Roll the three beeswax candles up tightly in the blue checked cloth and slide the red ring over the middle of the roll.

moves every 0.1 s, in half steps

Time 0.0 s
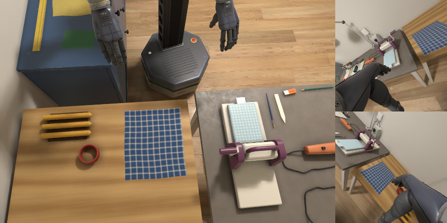C570 R466659368500600500534500406096t515488623i521606624m504606625r487607622l472604602e419658437 L558679397500600500466500594096t515512623i521394624m504394625r487393622l472396602e524681470

R501498503 L501498503
hold
L503494499497500501500
L506488494493500500500
L507480488491502499500e510506483
L508474482488502500500e517508475
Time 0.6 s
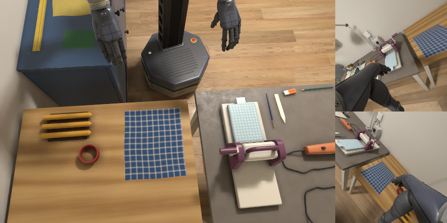C570 R466659368500600500534500406096t515488623i521606624m504606625r487607622l472604602e419659437 L559676394500600495467505594096t515512623i521394624m504394625r487393622l472396602e525681468

L511468477485502498500e518506473
L513460473480504498500e519506472
L514454471479506497500e526508464
L514448469477506496500e533510459
L514442469475508495500e539512456
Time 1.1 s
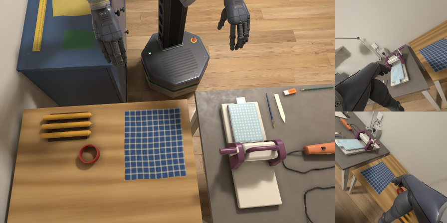C570 R466659368500600500534500406096t515488623i521606624m504606625r487607622l472604602e419658437 L562664385503597476472524593096t515512623i521394624m504394625r487393622l472396602e531683459

L514438469475508492500e546514453
L513438470474510489500e550514453
L510438471473512487500e554514455
L506440473472514484500e560512456
L501446475476518481500e570514455
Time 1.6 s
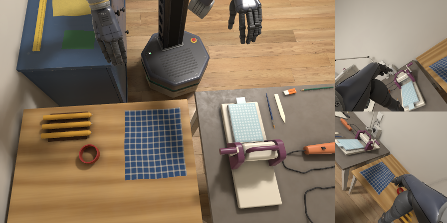C570 R466659368500600500534500406096t515488623i521606624m504606625r487607622l472604602e419659437 L565648376510588454485547587096t515512623i521394624m504394625r487393622l472396602e546687446

L498456476478518478500e578514457
L497466477481518477500e584516463
L495480481486520476500e589512466
L498492483491522476500e592510473
L506504482495522481500e598508478
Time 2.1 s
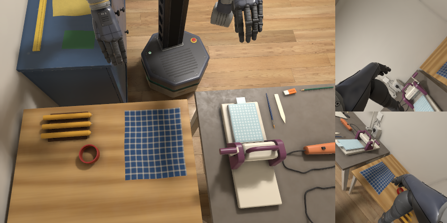C570 R466659368500600500534500406096t515488623i521606624m504606625r487607622l472604602e419659437 L564640368519576438516560578096t515512623i521394624m504394625r487393622l472396602e570690435

L513512485497520485500e601504485
L524516491503518488500e603500490
L534518497505516491500e603496497
L543520502506516497500e605496506
L548522509509514501500e605494515
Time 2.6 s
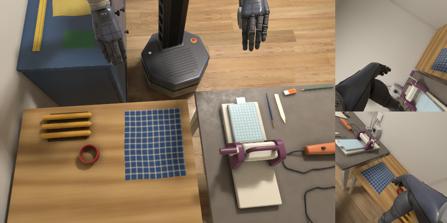C570 R466659368500600500534500406096t515488623i521606624m504606625r487607622l472604602e419659437 L572646365516577438534555577096t515512623i521394624m504394625r487393622l472396602e598690434

L551526516511514502500e604492524
L552532521513512501500e602492531
L554538527517510503500e599490541
L554542534520510505500e594490550
L553548540524510507500e590490557
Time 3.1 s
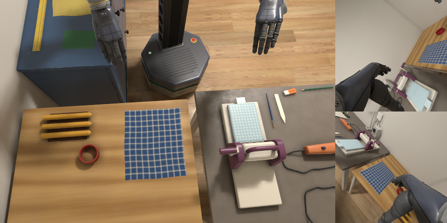C570 R466659368500600500534500406096t515488623i521606624m504606625r487607622l472604602e419659437 L586657373508586450541543581096t515512623i521394624m504394625r487393622l472396602e626687443

L552550546524508510500e584490563
L551550552525506512500e575490569
L548550556527504513500e568490574
L545548561529504514500e560490576
L541546565528502516500e553490579
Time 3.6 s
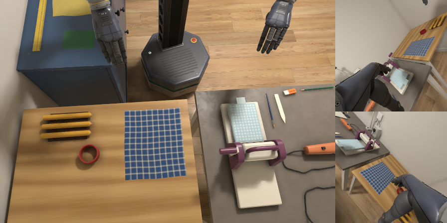C570 R466659368500600500534500406096t515488623i521606624m504606625r487607622l472604602e419659437 L598670386497595470541528587096t515512623i521394624m504394625r487393622l472396602e647685463

L535542567526500520500e544490579
L531536566526500522500e536490577
L528532567526498522500e529490574
L525528565525496521500e524490574
L518522564522496522500e517490570
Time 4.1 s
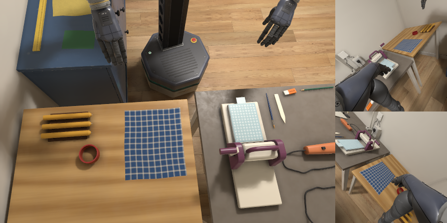C570 R466659368500600500534500406096t515488623i521606624m504606625r487607622l472604602e419659437 L606681407476597496535512593096t515512623i521394624m504394625r487393622l472396602e657683485

L514516559519496523500e512490567
L512512555519496523500e509488563
L509510552517496522500e505492556
L508506546514496520500e500498551
L505504540512496519500e499494546
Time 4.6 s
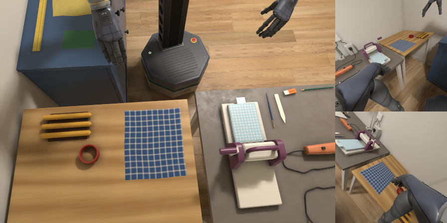C570 R466659368500600500534500406096t515488623i521606624m504606625r487607622l472604602e419659437 L608684420458590509530504595096t515512623i521394624m504394625r487393622l472396602e659681503

L503502534512496516500e500492537
L504500530509496512500e498494531
L502498524507496511500e498496527
L501498519506496510500e498496520
L501500514503498506500e498498515
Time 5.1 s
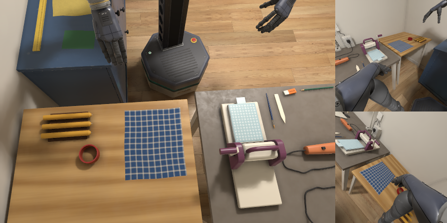C570 R466659368500600500534500406096t515488623i521606624m504606625r487607622l472604602e419659437 L608684428446583514525500597096t515512623i521394624m504394625r487393622l472396602e658680512

L499500509502500504500
hold
L501498503
hold
hold
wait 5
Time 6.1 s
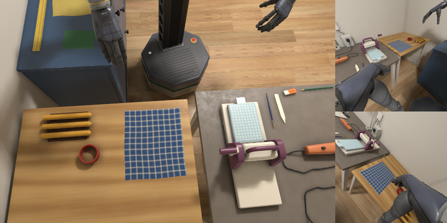C570 R466659368500600500534500406096t515488623i521606624m504606625r487607622l472604602e419659437 L608684429445582515525499597096t515512623i521394624m504394625r487393622l472396602e658680513

B502499498
B509496492
L499500502 B519491483
B530487473
B539482464
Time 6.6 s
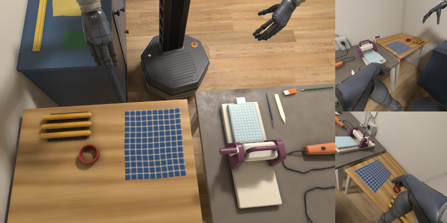C570 R457659362500600500528500404096t515488623i521606624m504606625r487607622l472604602e416659434 L603684414446582518531500595096t515512623i521394624m504394625r487393622l472396602e658680499

B547478458
B552475453
B555474449
B557473447
B556473448
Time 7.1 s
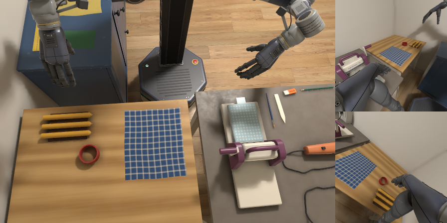C570 R427659345500600500509500400096t515488623i521606624m504606625r487607622l472604602e401659425 L580684368451582528549499587096t515512623i521394624m504394625r487393622l472396602e651680443

B554474450
B550476454
B544479460
B536483467
B527488475
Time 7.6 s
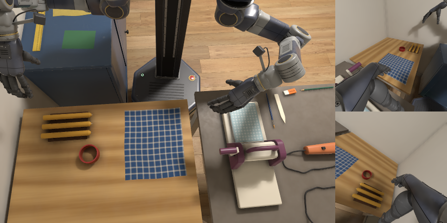C570 R401660337500600501495501400096t515488623i521606624m504606625r487607622l472604602e386659420 L556684337456582536561499579096t515512623i521394624m504394625r487393622l472396602e636680396

B517493485
B506497494
hold
hold
hold
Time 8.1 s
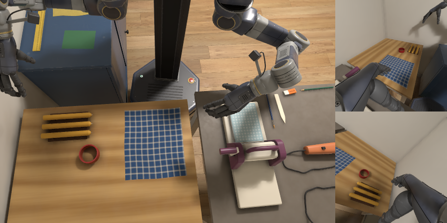C570 R397659337500600500492500400096t515488623i521606624m504606625r487607622l472604602e384659419 L552684333457582536563500577096t515512623i521394624m504394625r487393622l472396602e632680389

hold
hold
hold
hold
R504512498t500504501i500496501m500496500r500496500l500497502
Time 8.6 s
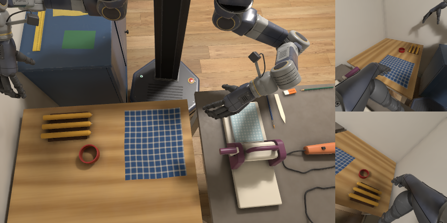C570 R397659336500600500492500400096t515488623i521606624m504606625r487607622l472604602e383659419 L552684333457582536563499577096t515512623i521394624m504394625r487393622l472396602e632680388

R504526489500498500500t500512501i500488501m500488500r500488500l500491505
R507540481500496500500t500511501i500487501m500488500r500488500 L500500500
R507552476500496500500t500513500i500488500m500488500r500488500l501491504
R510564471500494500500t500512500i500489500m500488500r500488500l501491503
R512572468500494500500t500512500i500489500m500488500r500488500l501490502e506542490
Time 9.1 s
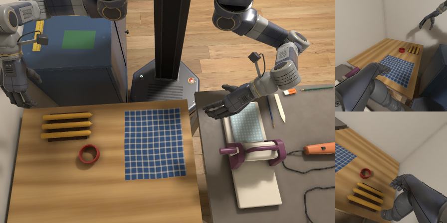C570 R398672330500600501495501400069t515505624i521588626m504590625r488590622l473592608e384667416 L552684332457582536563499577096t515512623i521394624m504394625r487393622l472396602e632680388

R512576468499494502500t500513500i500489500m500488500r500488500l500488501e507544495
R510576467497494501500t500511500i500489500m500488500r500488500l500488500e509544492
R510574467498494499500t500510500i500488500m500488500r500488500l500488500
R510574467500494500500t500509500i500494500m500495500r500495500l500495500
R511576465499494502500t500502500i500495500m500495500r500495500l500495500
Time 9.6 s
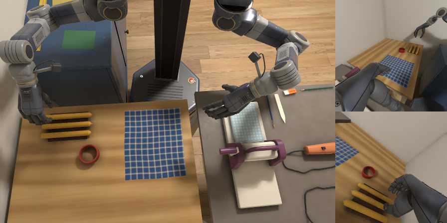C570 R402696319500600501502501400034t515522625i521571626m504572625r488572622l473574609e387679413 L552684332457582536563499577096t515512623i521394624m504394625r487393622l472396602e632680388

R511574465499494502500t500503500m500497500e513536485
R512572468500494500500t500502499i500497499m500498499e512530486
R511570469498494499500t501511498i500493499m500497499
R508560475497494501500t500502500i500498500m500499500
R507548481t500506499i500497499m500498500
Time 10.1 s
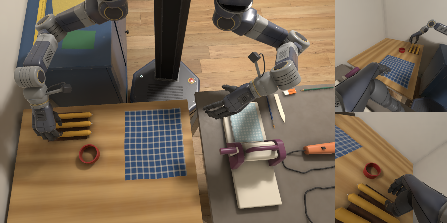C570 R404713311500600500507500400023t516529623i521565625m504568625r488569622l473572609e391689409 L552684332457582536563499577096t515512623i521394624m504394625r487393622l472396602e632680388

R504536489500498500500t499496501i500503500m500500501
R502526497
Ri500503501
R501502503
hold
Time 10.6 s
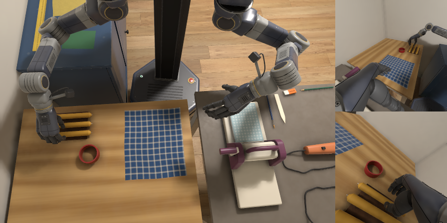C570 R405720309500600500508500400028t515525624i521568625m504568626r488569622l473572609e393692408 L552684332457582536563499577096t515512623i521394624m504394625r487393622l472396602e632680388

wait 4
R498496503
hold
hold
R502498501
hold
R502502501
R502514501500502500500
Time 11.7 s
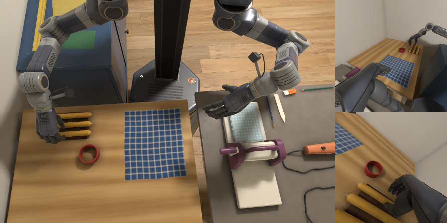C570 R404719309500600500508500400028t515525624i521568625m504568626r488569622l473572609e393692409 L552684332457582536563499577096t515512623i521394624m504394625r487393622l472396602e632680388

R500528500e504510505
R500536500500502500500e506512506
R500534500
R502530501
R502524501
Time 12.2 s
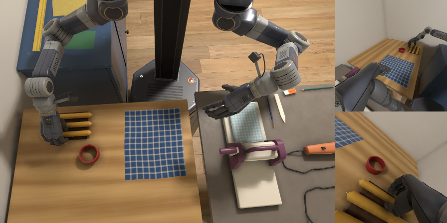C570 R404727309500600500507500400028t515525624i521568625m504568626r488569622l473572609e395695410 L552684332457582536563499577096t515512623i521394624m504394625r487393622l472396602e632680388

R502514501
hold
hold
hold
Rt500505500i500495500m500494500r500494500l500494500
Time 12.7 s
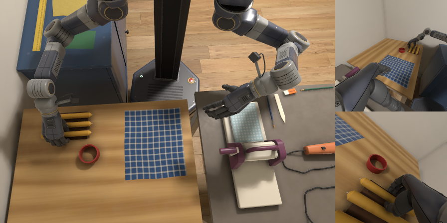C570 R405730309500600500507500400028t515526624i521568625m504568626r488569622l473572609e395696410 L552684332457582536563499577096t515512623i521394624m504394625r487393622l472396602e632680388

Rr500490500l500489500
Rt500502500i500495500m500494500r500494500l500495500
Rt500499500i500499500m500494500r500495500l500495500
Rt501508498i500495499m500498499r500498499l500497500
Rt502519495i500491497m500497498r500497499
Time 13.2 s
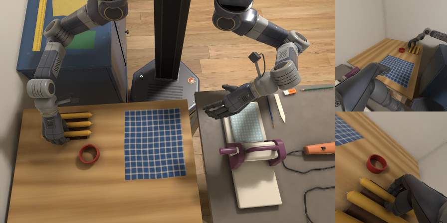C570 R405730309500600500507500400022t515526625i521565626m504561626r487562622l472563609e395696410 L552684332457582536563499577096t515512623i521394624m504394625r487393622l472396602e632680388

Rt503528490i499486495m500496497r500497499
Rm500494497
R500492500i499488496m500493497l500499500
R500470500t502524492r501495498
R505450503i500486496m501492497l500499500
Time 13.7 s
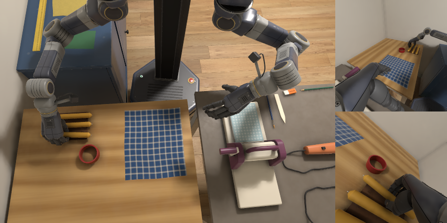C570 R405729309500600500507500400016t516531624i520563625m504562625r487561622l472560609e395695409 L552684332457582536563499577096t515512623i521394624m504394625r487393622l472396602e632680388

R522442506i500486495
R545448506e489478487
R578470508e496490484
R602490511t499523491m500493497r500498499e504504477
R614496511500498500500e509510468
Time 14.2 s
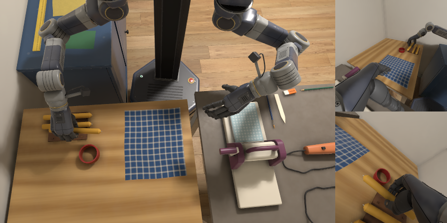C570 R418718310500600500507500400016t517531624i521562625m504561625r488561621l472559609e393692405 L552684332457582536563499577096t515512623i521394624m504394625r487393622l472396602e632680388

R616496512e512508459
R616498512500498500500e515506451
R616500512e519506439
R615498513500498500500e526504432
R615498513e533502424
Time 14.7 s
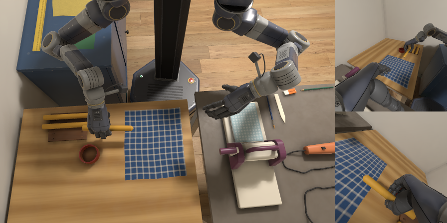C570 R450717313500600500508500400016t516531624i521562625m504562625r487561621l472559609e398694390 L552684332457582536563499577096t515512623i521394624m504394625r487393622l472396602e632680388

R616496512501498498500e541500417
R616498512501498498500t498523491e550498414
R615498513498498499500e559496414
R610500513e565494420
R598504511500498500500
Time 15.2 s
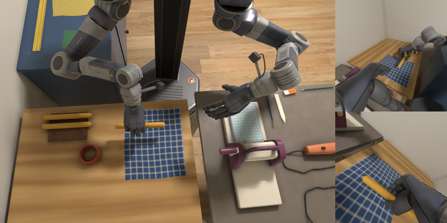C570 R482717316500600500510500401016t515531624i521562625m504562625r487562621l472559609e413693367 L552684332457582536563499577096t515512623i521394624m504394625r487393622l472396602e632680388

R577512507
R541526505
R511532504
R498520503
hold
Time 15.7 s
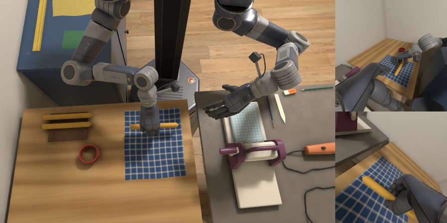C570 R496723317500600500511500401016t515531624i521562625m504562625r487562621l472559609e420696363 L552684332457582536563499577096t515512623i521394624m504394625r487393622l472396602e632680388

R499498502
hold
hold
hold
R499514502500498500500
R499532502500496500500
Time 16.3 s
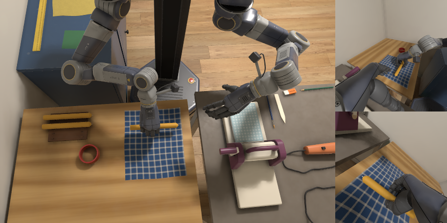C570 R496724317500600500512500401016t515531624i521562625m504562625r487562621l472559609e420696363 L552684332456582536563499577096t515512623i521394624m504394625r487393622l472396602e632680388

R498536503500496500500e491512516
R500532504500496500500e492508514
R501526503e496508511
R499522502t498523491
R498512503
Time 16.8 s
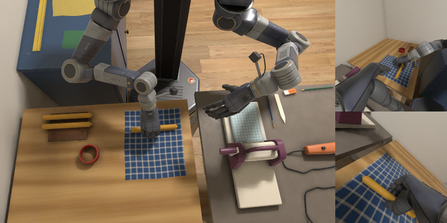C570 R496732317500600500514500401016t515531624i521562625m504562625r487562621l472559609e419699367 L552684333456582536563499577096t515512623i521394624m504394625r487393622l472396602e632680388

Rt503525491i500487496l500499500
hold
hold
R499508502i499487496
Rt501518494i499491497m500496498r500500499l500503500
R500506500t500505499i500500499m500502500r500504500l500508500
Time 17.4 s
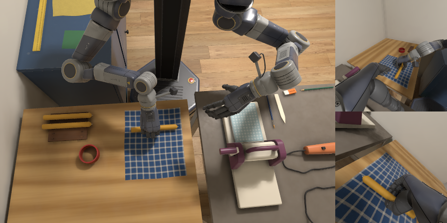C570 R496732317500600500514500401016t516531624i521562625m504562625r487562621l472560609e419699367 L552684332456582536563499577096t515512623i521394624m504394625r487393622l472396602e632680388

R498502499t499495500i500506500m500506500r500506500l500511500
R499484502t499494501i500506501m500507501r500507501
R496464502t499493501i500506501m500506501r500504500l500506500
R487444502t500496500i500502500m500503500r500502500
R473438503t500499500m500500499e482472492
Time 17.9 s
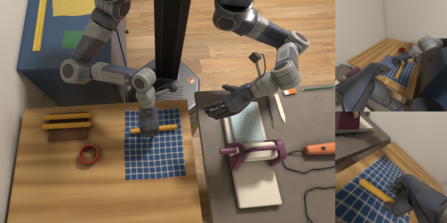C570 R494723317500600500514500401030t515524624i521569625m504570625r487569621l472571609e419697365 L552684332456582536563499577096t515512623i521394624m504394625r487393622l472396602e632680388

R439456502t500501500m500499500e456480521
R405480500500502500500e435496560
R388492502500504500500e429502582
R384496504e435502592
R384498504500502500500e445500595
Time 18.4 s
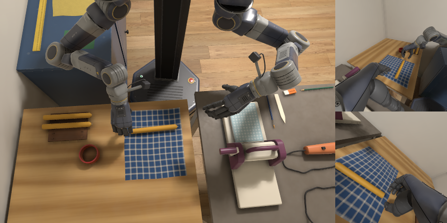C570 R467719317500600500512500401029t515525624i521569625m504569626r487569621l472571609e403695381 L552684332456582536563499577096t515512623i521394624m504394625r487393622l472396602e632680388

R384496504500502500500e455498594
R382496503500504500500e465494588
R383496502e473492582
R383496502500502500500e480492574
R382496503500504500500e486490564
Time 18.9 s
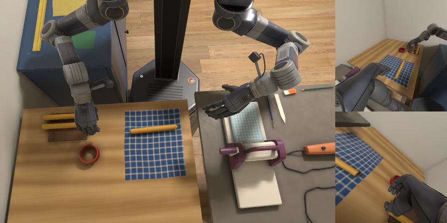C570 R434718318501600500509500400029t515525624i521569625m504569626r487569621l472571609e394693406 L552684332456582536563499577096t515512623i521394624m504394625r487393622l472396602e632680388

R384496504e489490554
R387496504499502502500e492486542
R394496503499502502500
R408498502
R439506502500502500500
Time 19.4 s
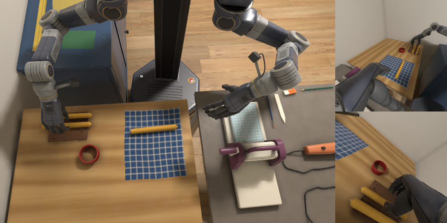C570 R406718318500600500507500400029t515525624i521569625m504569626r487569621l472571609e392691417 L552684332457582536563499577096t515512623i521394624m504394625r487393622l472396602e632680388

R468514503
R487512502
hold
hold
hold
hold
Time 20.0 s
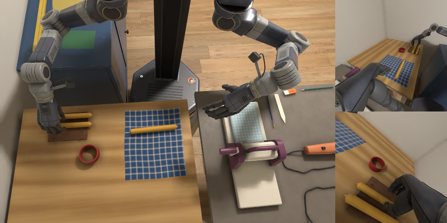C570 R403720318500600500507500400029t515525624i521569625m504569626r487569621l472571609e392692418 L552684332457582536563499577096t515512623i521394624m504394625r487393622l472396602e632680388

R504514500
R505530499
R504534500
R502532501e507510504
R501528503
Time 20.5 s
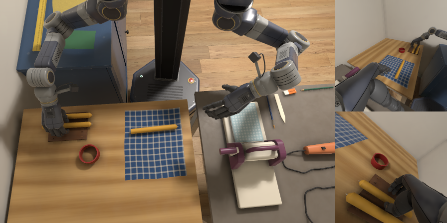C570 R404728318500600500507500400029t515525624i521569625m504569626r487569621l472571609e394695419 L552684332457582536563499577096t515512623i521394624m504394625r487393622l472396602e632680388

R501524503
R502514501
R500504500
hold
hold
Rt500509500i500493500m500494500r500492500l500492500
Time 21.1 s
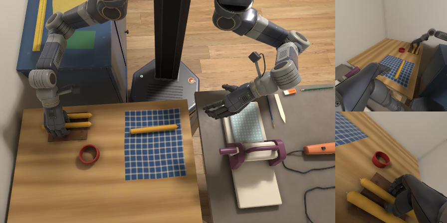C570 R404730318500600500507500400029t515524625i521569625m504569626r487569621l472571609e395696419 L552684332457582536563499577096t515512623i521394624m504394625r487393622l472396602e632680388

Rt500511500i500490500r500490500l500490500
Rt500501500i500493501m500494500r500495500l500495500
Ri500495500m500494500r500496500l501496500
Rt501510497i500498499m500499499r500499500l500496500
Rt502521494i500494497m500497498r500498499
